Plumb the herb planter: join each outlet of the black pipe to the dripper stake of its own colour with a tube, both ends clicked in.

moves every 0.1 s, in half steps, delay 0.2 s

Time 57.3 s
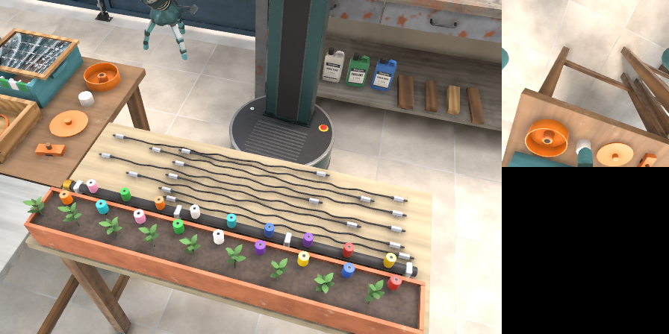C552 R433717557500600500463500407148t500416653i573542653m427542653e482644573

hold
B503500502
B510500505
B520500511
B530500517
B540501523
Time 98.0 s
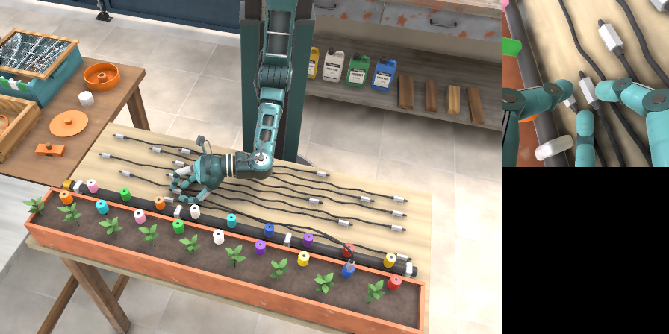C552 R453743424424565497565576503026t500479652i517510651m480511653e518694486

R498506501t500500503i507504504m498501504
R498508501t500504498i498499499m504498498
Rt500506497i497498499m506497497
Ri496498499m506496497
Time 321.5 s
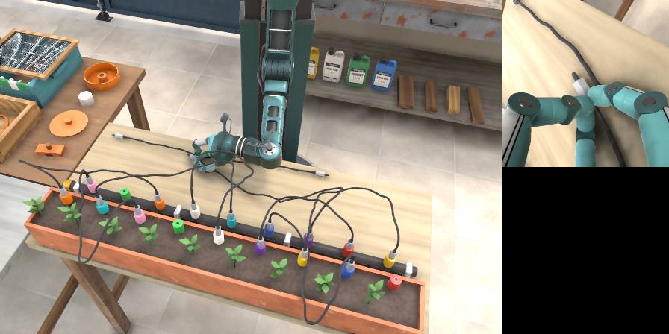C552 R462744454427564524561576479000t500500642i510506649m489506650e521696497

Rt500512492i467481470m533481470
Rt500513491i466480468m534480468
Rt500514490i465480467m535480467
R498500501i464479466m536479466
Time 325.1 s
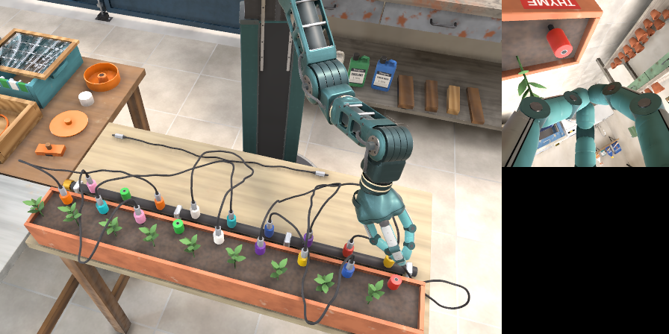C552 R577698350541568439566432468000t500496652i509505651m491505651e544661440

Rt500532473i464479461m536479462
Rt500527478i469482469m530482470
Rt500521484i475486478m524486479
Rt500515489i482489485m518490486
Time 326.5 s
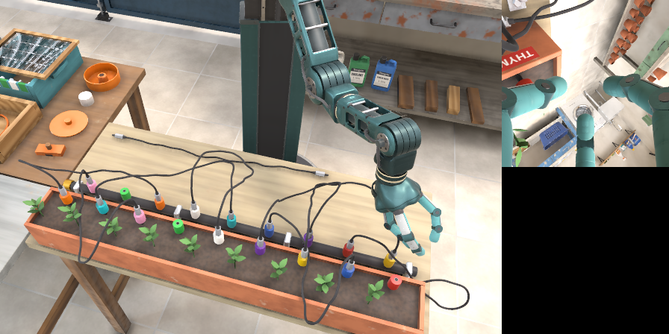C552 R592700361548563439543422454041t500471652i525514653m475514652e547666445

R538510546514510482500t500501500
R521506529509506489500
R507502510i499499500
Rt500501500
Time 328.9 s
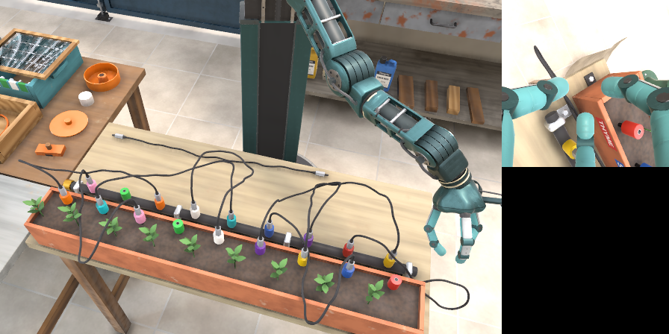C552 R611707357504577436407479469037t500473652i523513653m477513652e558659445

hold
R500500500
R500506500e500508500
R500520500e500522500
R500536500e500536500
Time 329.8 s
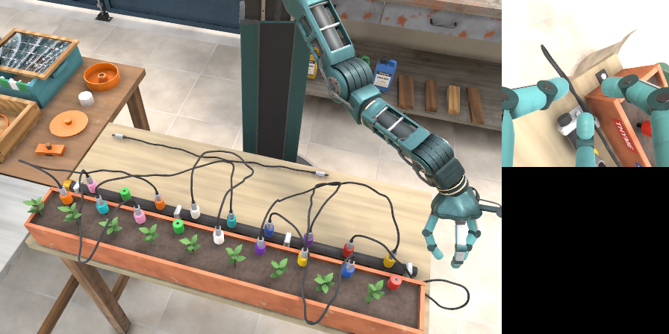C552 R612715358504578438406483472037t500473652i523513653m477513652e559665445

R500542500e500542500
R500542500e500542500
R500534500e500542500
R500520500e500536500
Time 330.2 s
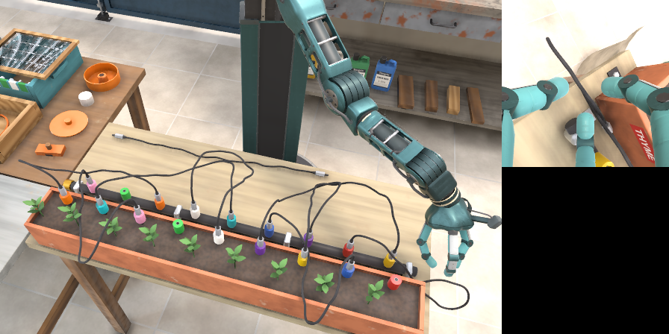C552 R612725358504578438406483472037t500473652i523513653m477513652e559675445

hold
hold
hold
hold
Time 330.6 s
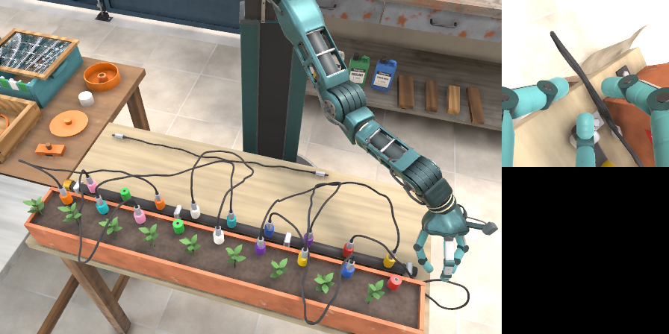C552 R612730358504578438406483472037t500473652i523513653m477513652e559682445

hold
R500512493
R499520486t500502501i499499500m501499500
R501520482t500502499i495497498m504498498
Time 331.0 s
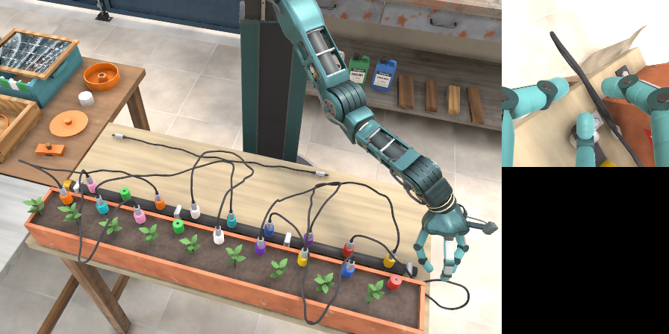C552 R612730358504578438406483472037t500473652i523513653m477513652e559681445

R501518484t500501500i497499500m502499500
R500514490i499500500m500500501
R500508493498500501500t500504499i496498498m504498499
Rt500501500i498499500m501499500
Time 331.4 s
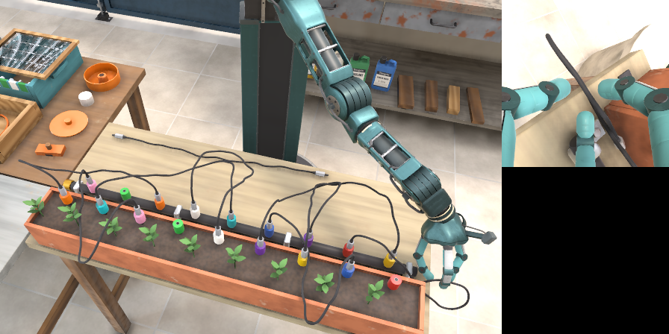C552 R612734354504578438406482472032t500475652i520511652m479512652e560675442

Ri499499500m502499499
Rt500504499i495497498m506497498
Rt500504501i497499501m503498501
Rt500503501i498499501
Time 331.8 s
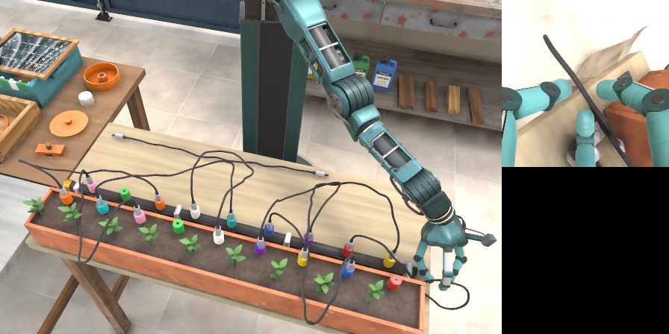C552 R612735353504578437406482472028t500476652i518510652m481511652e560673440

Rt500503501i499499501m502499501
Rt500502499m502499499
Rt500506498i493496497m507496497
Rt500501500i499500500m501499500
Rt500504499i496497498m505497498
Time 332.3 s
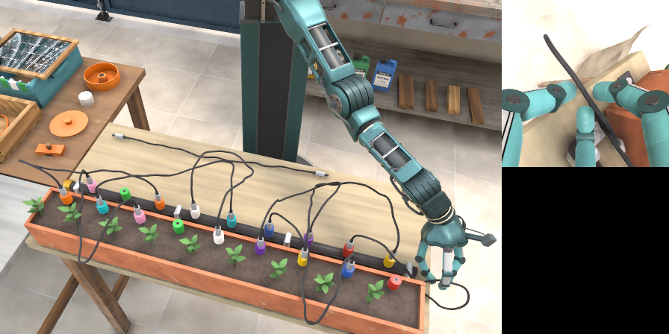C552 R612735354504578437406482472019t500482652i515508652m485509652e560673441

Rt500499501i503502502m498501502
Rt500503501i499499502m501499502
Rt500500501i500500501m500500501
Rt500505498i493496497m507496497
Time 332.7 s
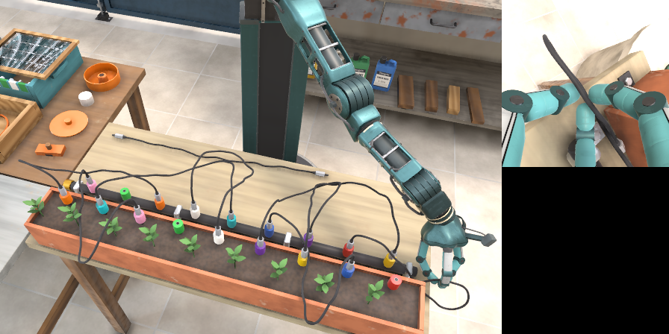C552 R612735354504578437406482472011t500485651i511507651m489506651e560673441

Rt500501499i498499499m502499499
Rt500504499i495497498m505497498
Rt500507498i492495496m508495496
Rt500509496i489493493m511494493
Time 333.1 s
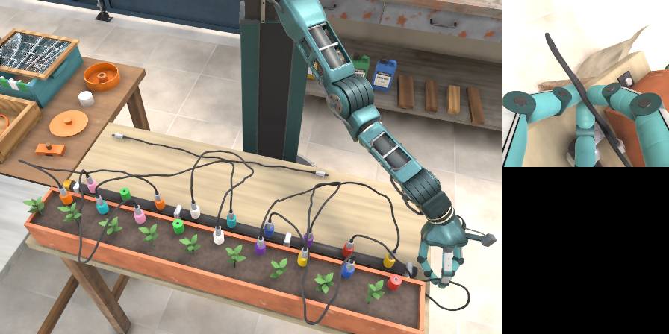C552 R612735354504578437406482472005t500488651i509505651m491505651e560673441

Rt500508496i489494494m510494494
hold
Rt500506497
hold
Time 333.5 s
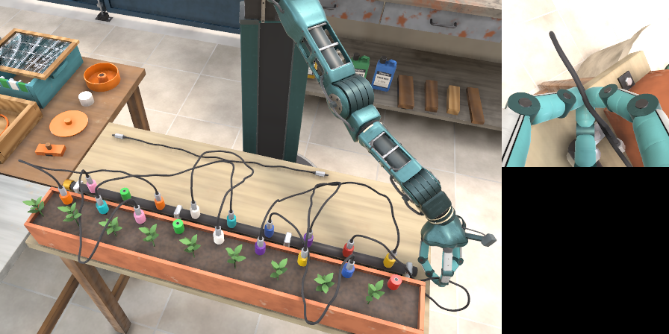C552 R612735354504578437406482472000t500492650i506504650m495503649e560673441

hold
hold
R500496500e500494500
R500486500e500484500
R500468500e500472500
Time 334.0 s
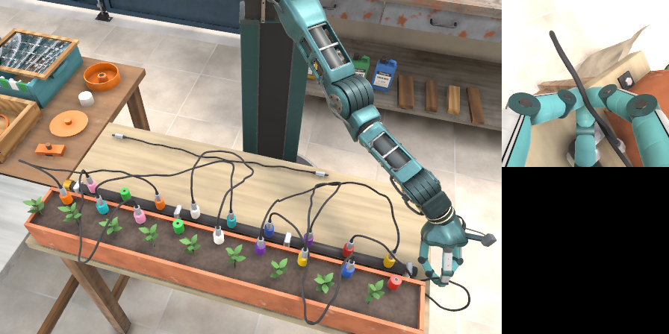C552 R612735354504578437406482472000t500493650i506503650m495503650e560673441

R498454501e500468503
R498448501e498466504
R498452501e498462501
R500458500e500458500
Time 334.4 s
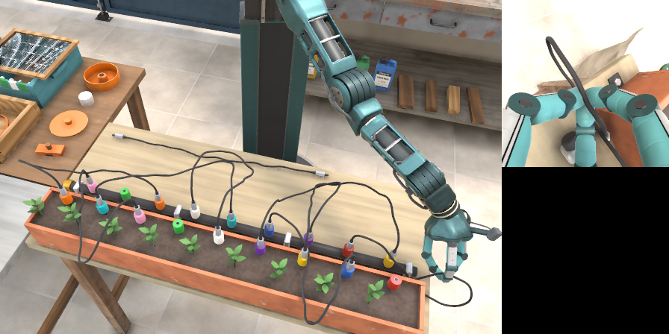C552 R612727353504578437406482472000t500493650i506503650m494503650e560668441

R500462500e500458500
R500462500e500460500
R500462500e500460500
R498468501e502456499
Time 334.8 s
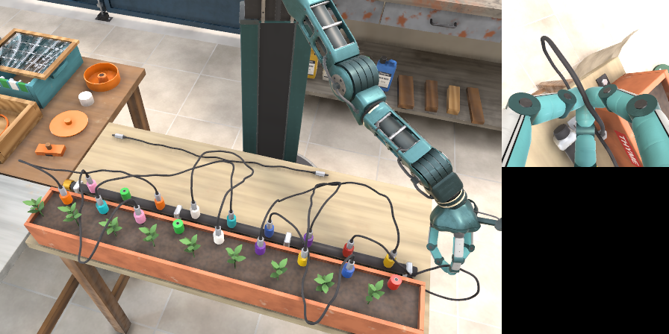C552 R612718353504578437406482472000t500493650i506503650m494503650e560659441

R500482500e502462496
R500496500
hold
hold
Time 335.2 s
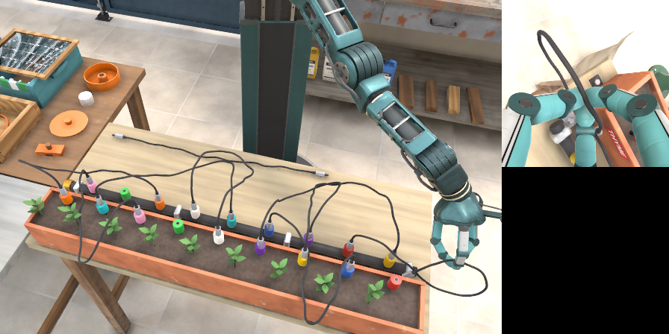C552 R612712354503578437406482472000t500493650i506503650m494503650e560650441

hold
hold
hold
R500492500e500492500
R500476500e500476500
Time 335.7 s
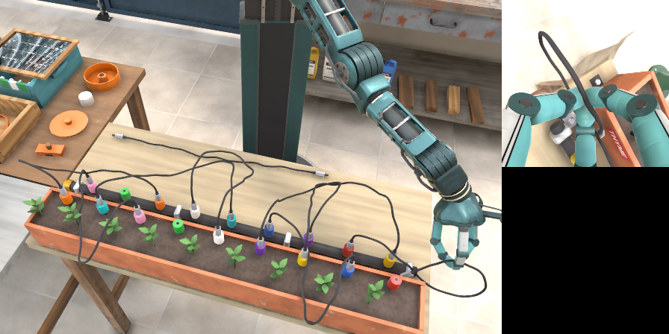C552 R612713354504578437406482472000t500493650i506503650m494503650e560650441

R500460500e500462500
R498450501e500460503
R500448503e500460503
R500454500e500456500
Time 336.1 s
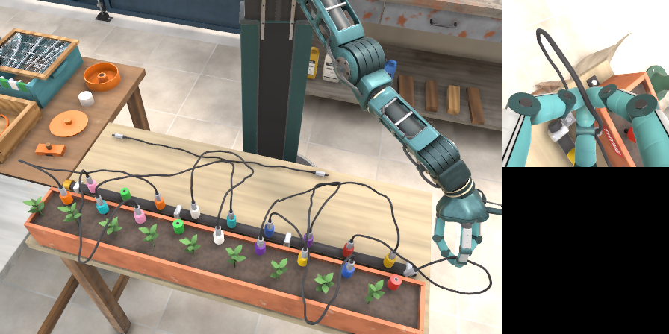C552 R612708353504578437406482472000t500493650i506503650m494503650e560646441

R500468500e502452496
R500484500e500470497
hold
hold
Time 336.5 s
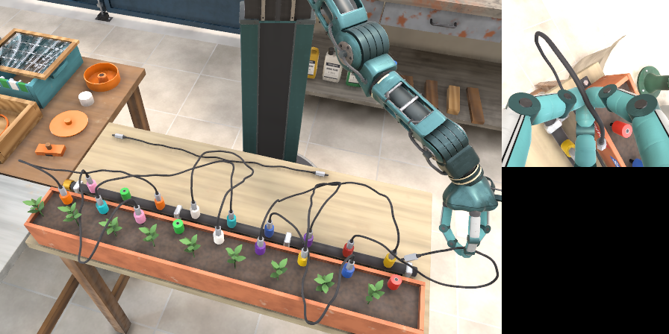C552 R612698354504578437406482472000t500493650i506503650m494503650e560636441

hold
hold
hold
hold
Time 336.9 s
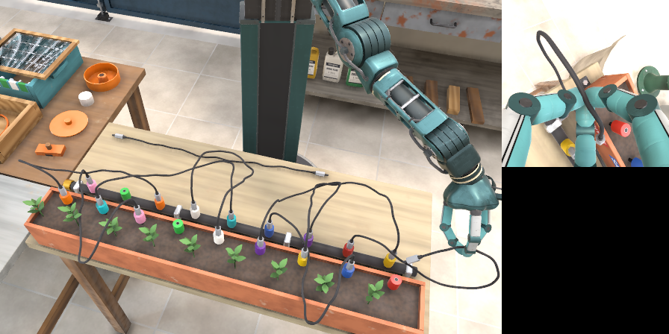C552 R612698354504578437406482472000t500493650i506503650m494503650e560635441

R497486500
R494472499498498501500
R490460503
R486454508497498500500
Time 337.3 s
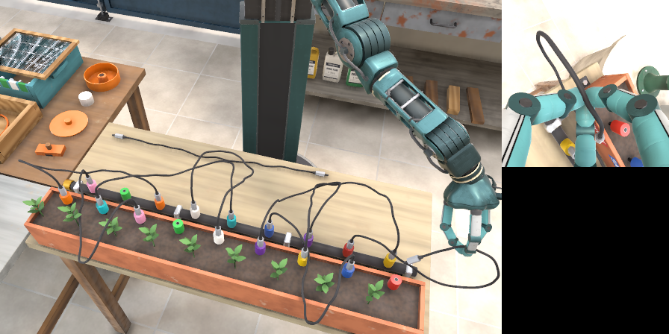C552 R612697354504578437406482472000t500493650i506503650m494503650e560636441

R482450513
R476448518498500497500
R471448521498502494500
R463448524499502491500
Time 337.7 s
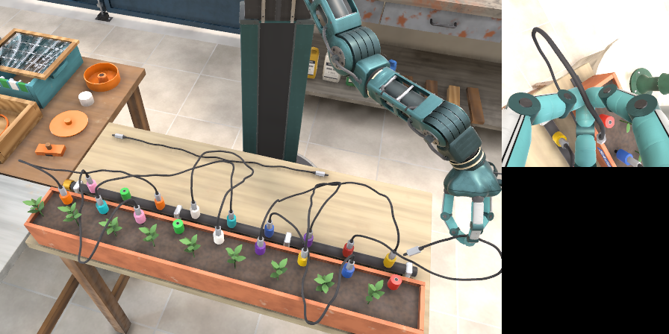C552 R609687355505577436406481471000t500493650i506503650m494503650e557644444

R456444527501500487500
R448442530501500484500
R437442533500500483500
R427446536499500481500
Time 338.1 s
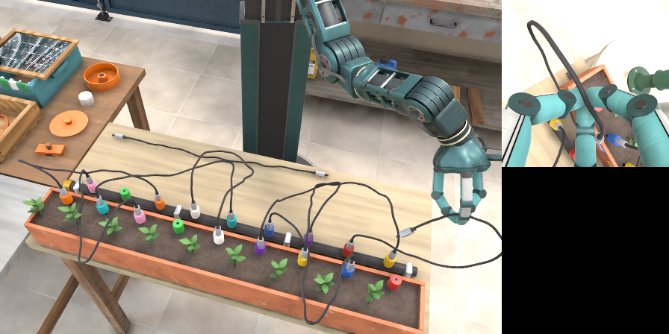C552 R602676361510576435405488472000t500493650i506503650m494503650e551652449

R415454537492502486500
R407464538487504492500
R402478542483504497500
R400488546481506501500
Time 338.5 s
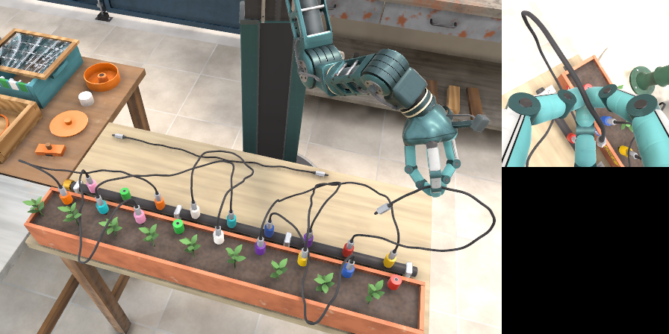C552 R586664369518572433404499472000t500493650i506503650m494503650e541661453

R400498546482508503500
R400504546487508502500
R400508546492510503500
R399510544495512504500
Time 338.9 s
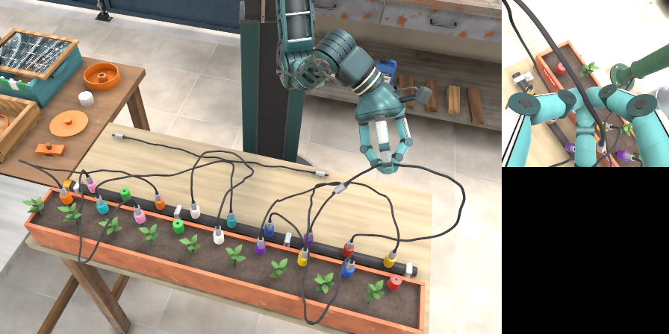C552 R565661379516562424403496476000t500493650i506503650m494503650e530670465

R399512544498514501500
R400514546500514500500
R401518544503514500500
R402524546504514499500
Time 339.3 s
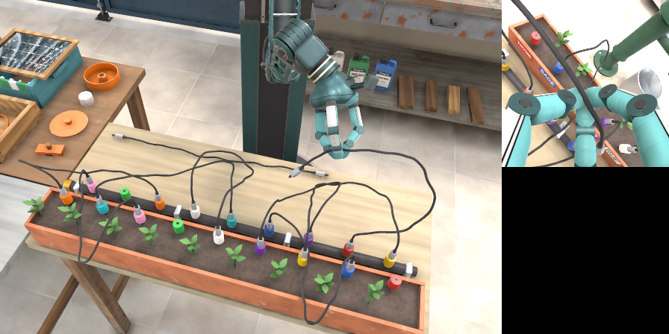C552 R543663389509559420401493485000t500493650i506503650m494503650e521676477

R402524549503514498500
R402522549502512499500
R404520552500514500500
R407518555500514500500
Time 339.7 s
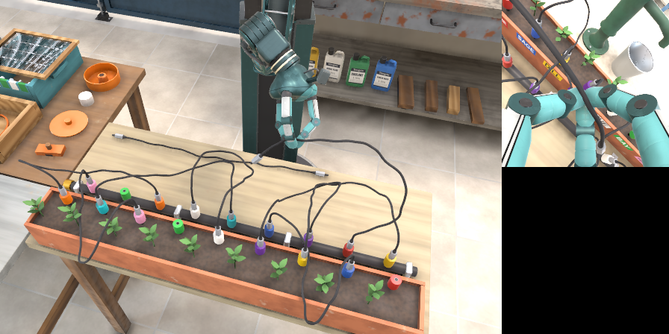C552 R522667400502561421400495494000t500493650i506503650m494503650e516680488

R409524559501516504500
R413530561501518509500
R419534566503518515500
R427540570506518518500
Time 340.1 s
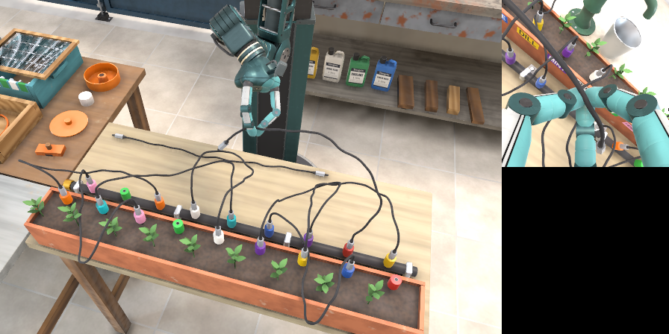C552 R501672413493561421400494504000t500493650i506503650m494503650e516681498

R441550572511516519500
R457560573517514520500
R477572564528510524500
R493580552537506527500
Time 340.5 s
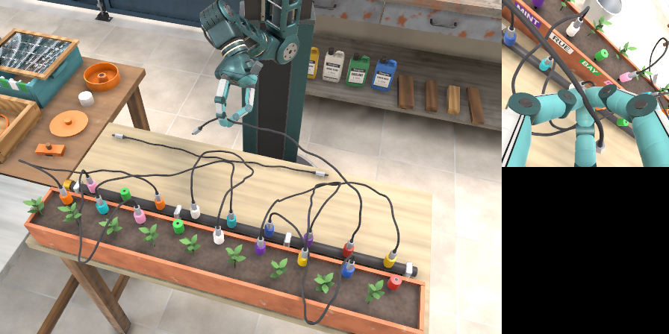C552 R486680428477562425403483516000t500493650i506503650m494503650e523682507

R503578542542502527500
R507572534540498525500
R514572519535498514500
R522574506529500499500m510494494
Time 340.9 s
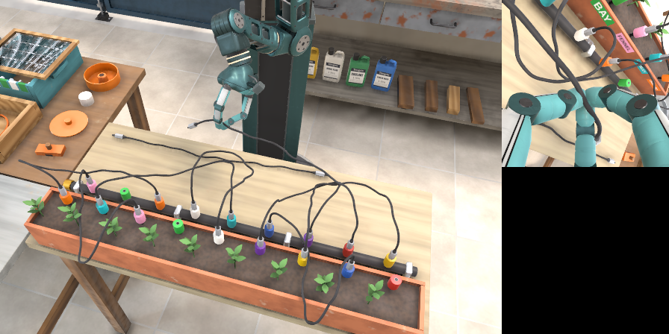C552 R483697441462573443409462513000t500493650i506503650m494503650e531681515

R523564501523504491500
R516548498517506490500
R509526499510504493500
R503508500t500498502i501501502m498501502
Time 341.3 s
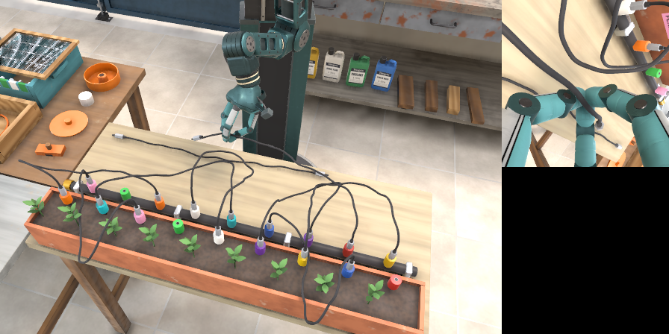C552 R487712444460582460410457503000t500492650i506504651m494504650e530680518

R501500502t500500502i499499502m501500502
R501500502t500502501i498499501
Rt500504500i495497500m504498500
Rt500505500i494497499m505497499
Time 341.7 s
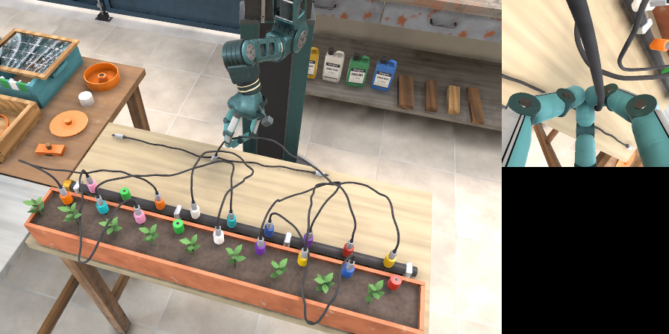C552 R488716444461585465408460503001t500491652i508504653m492504652e529681517

Rt500506500i493496499m506496499
Rt500507499m507496499
Rt500506497i492496496m506496497
Rt500512494i486492491m513492492
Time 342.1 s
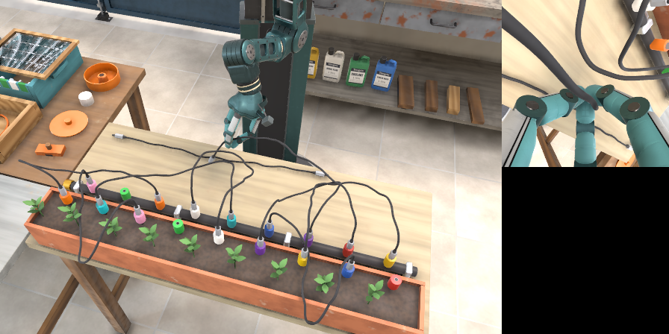C552 R488716444462585465408460503000t500492654i506504655m493504654e529681517

Rt500516492i481489488m518490488
Rt500517491i480488487m519489487
hold
hold
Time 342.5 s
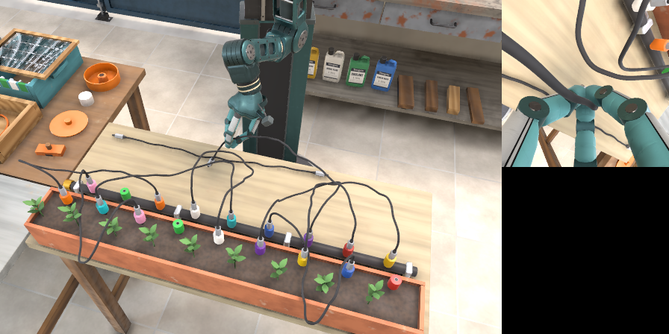C552 R488716444462585465408460503000t500493654i506503655m494503655e529681517

hold
hold
hold
hold
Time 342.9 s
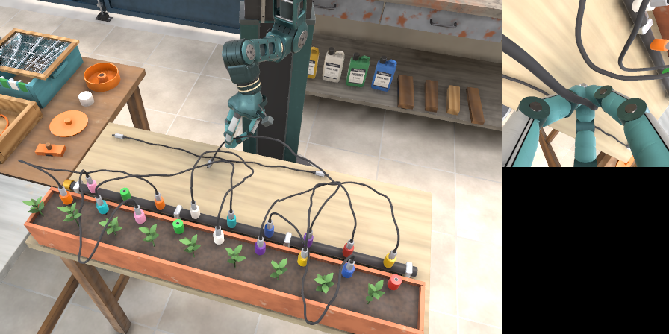C552 R488716444462585465408460503000t500493654i506503655m494503655e529681517

hold
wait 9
R499506506509500509500
R497516510518500514500
R498524511521504512500
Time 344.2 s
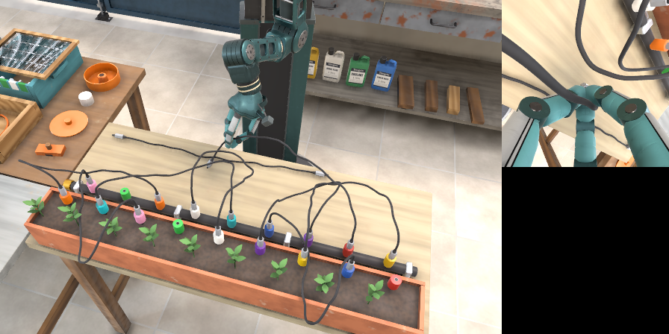C552 R488716444462585465408460503000t500493654i506503655m494503655e529681517

R500526510521510505500
R506524505511514492500
R513522498500514480500
R515526497498510477500
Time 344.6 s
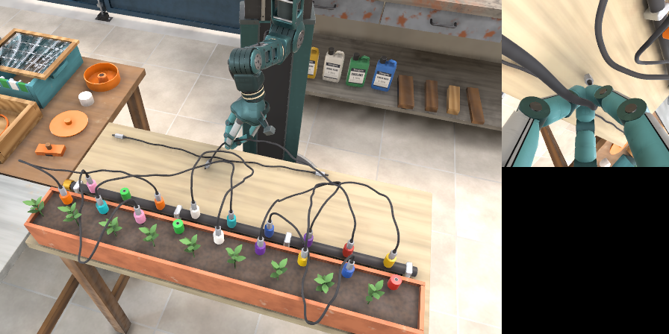C552 R488721447454586478412453500000t500493654i506503655m494503655e527681516

R516530495499502481500
R518530494497488490500
R520530493498476497500
R524536495503476498500
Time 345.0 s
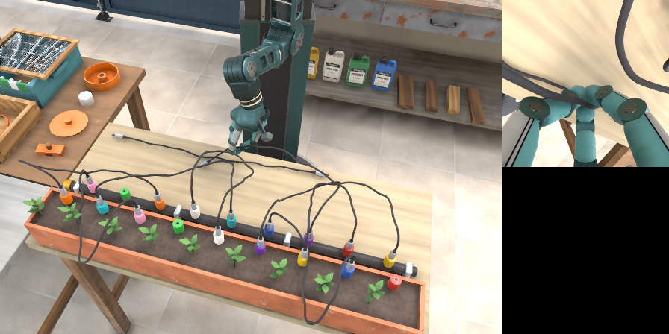C552 R491727446466592481406466506000t500493654i506503655m494503655e526681514

R528544497506482495500
R523542494511492495500
R516532491511500495500
R508518494508502497500
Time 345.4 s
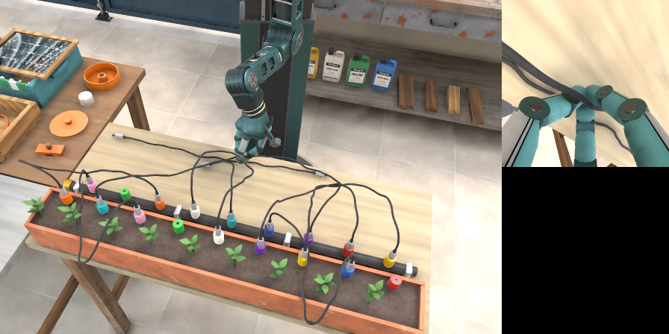C552 R496735445472593478405469491000t500493654i506503655m494503655e526681515

hold
hold
hold
hold
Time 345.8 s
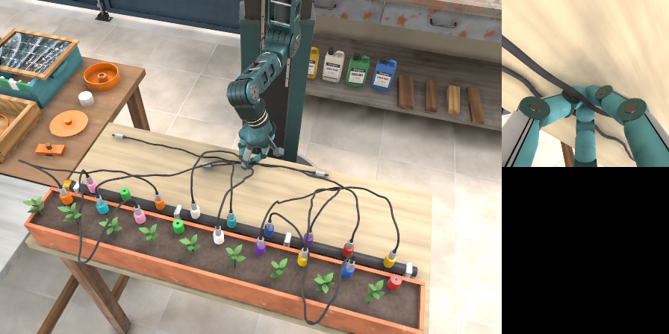C552 R498739444474595483405472489000t500493654i506503655m494503655e524681512

hold
hold
hold
hold
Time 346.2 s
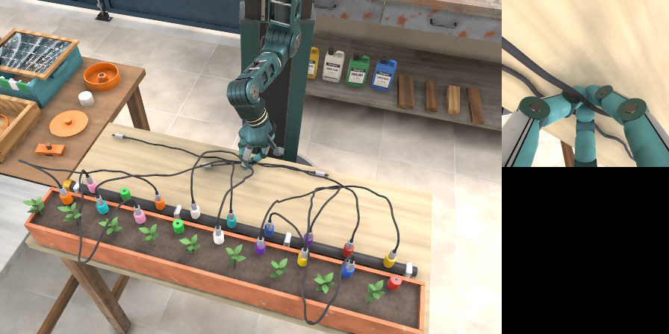C552 R498739444474595483405472489000t500493654i506503655m494503655e524681512

hold
hold
hold
hold
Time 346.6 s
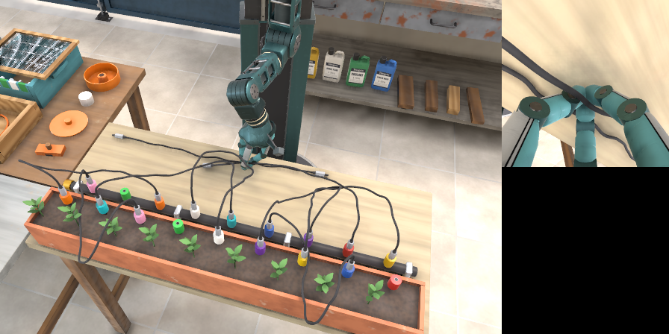C552 R498739444474595483405472489000t500493654i506503655m494503655e524681512

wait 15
Rt500515492i481489487m518490488
Rt500505495i492495492m508496493
Rt500489498i508504497m492505497
Rt500481498i516509497m484509498
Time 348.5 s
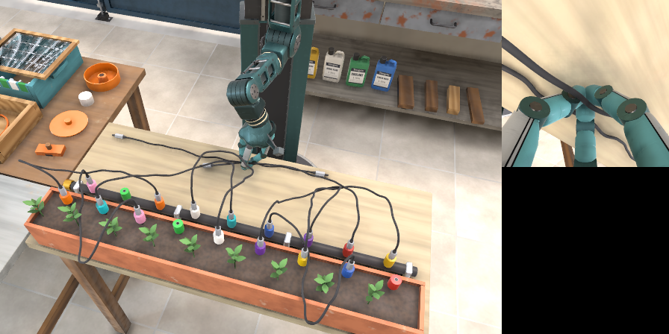C552 R498739444474595483405472489000t500493654i506503655m494503655e524681512

Rt500483500i516509499m484509500
hold
hold
hold
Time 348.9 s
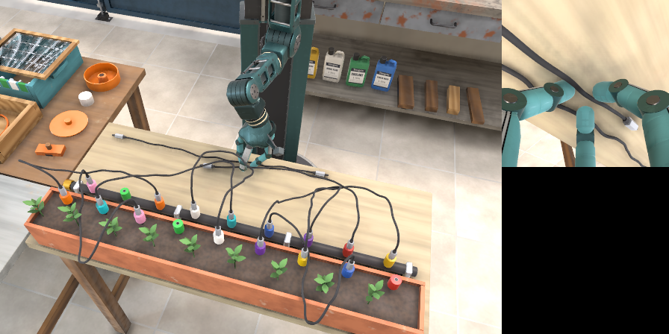C552 R498739444474595483405472489026t500477652i518510652m482510652e524681512

R501496502
R502488506
R503478510
R499464513
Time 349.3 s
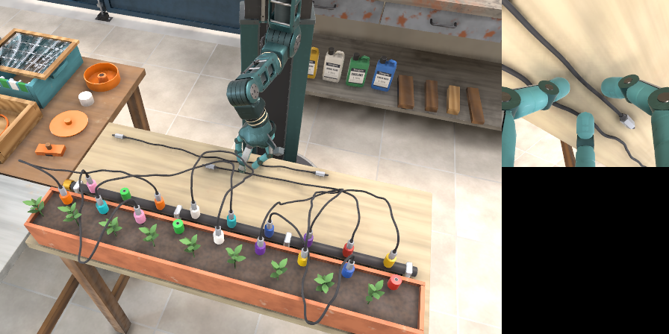C552 R498739444474595483405472489036t500474653i523513652m477513653e524681512

R497458512501496504500
R494464509497478517500
R492478506497460530500
R491492504500448534500
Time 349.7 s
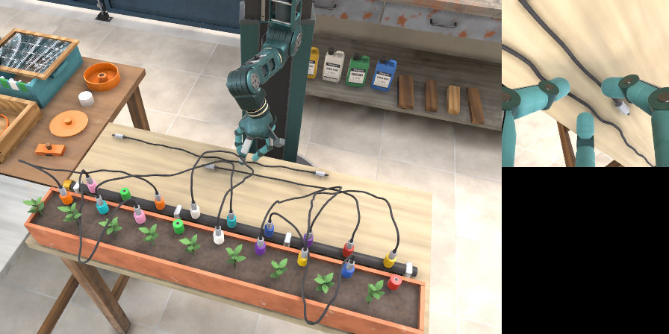C552 R498732447473595483405471488036t500474653i523513652m477513653e525681513

R492504503506444535500t500503500i497498500m503498500
R491510501510442535500t500506498i494497498m507496497
R490512500514442532500t500501500i500500501m501500500
R492512499518442531500t500503499i497499499m503498499
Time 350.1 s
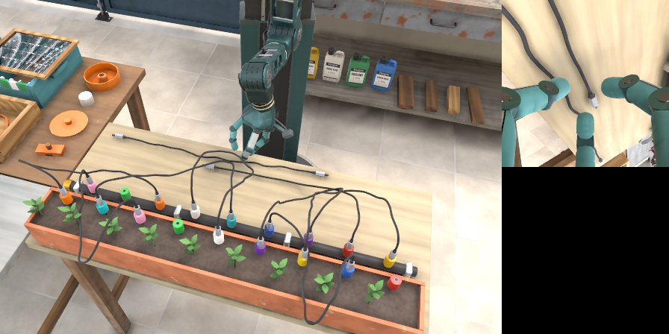C552 R496729447460587471424451457035t500475653i522513652m478513653e526681519

R493510500521442532500t500511495i486492493m514492493
R493510500522444531500t500501500i499499500m501500500
R493510500524444530500t500496502i504502502m495503502
R493508500527446530500m492505504
